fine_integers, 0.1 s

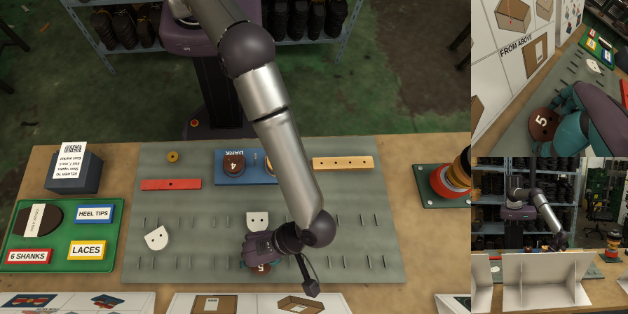R 708 152 877, 13 1 -99, 12 -99 1, 36, tips 15 9 124, 16 76 125, 6 44 69, -10 40 61, -21 40 55. Base. Camera 735 141 1634, -39 -6 -92, 0 100 -7
70760,15195,87651,31275,1916,2100,3580,1538,886,12429,1561,7578,12510,636,4353,6886,-964,4030,6117,-2072,3954,5526,0,0,0

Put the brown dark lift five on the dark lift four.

70727,15031,87467,31192,1921,2073,2125,1631,3861,11927,1805,5189,11904,637,4354,6502,-962,4126,5754,-2107,4057,5263,0,0,-1
